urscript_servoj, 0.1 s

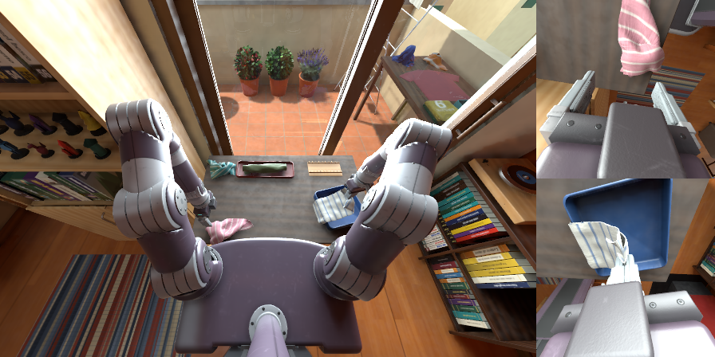R joints 30 34 34 90 0 23 -44, 392 -379 155, -1 1 -100, 24 -97 -1, 4. L joints 14 32 22 130 1 -5 -105, 303 250 160, 1 0 -100, -100 0 -1, 94. Torso joints 833. Base. Head 0 57. Camera 12 -1 895, 54 0 -84, 0 -100 0
servoj([0.5221, 0.5865, 0.6006, 1.5658, 0.0064, 0.3973, -0.7721]) # right
rq_move(244) # right
servoj([0.2494, 0.5577, 0.3850, 2.2751, 0.0115, -0.0883, -1.8347]) # left
rq_move(0) # left
set_torso([0.833])
set_base([0.000, 0.000, 0.0000])
set_head([0.0003, 1.0015])

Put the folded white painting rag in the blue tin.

servoj([0.5447, 0.6363, 0.5930, 1.5205, 0.0024, 0.3978, -0.7912]) # right
servoj([0.2491, 0.5579, 0.3849, 2.2750, 0.0128, -0.0881, -1.8357]) # left
set_base([0.000, 0.000, 0.0002])
set_head([-0.0018, 1.0011])
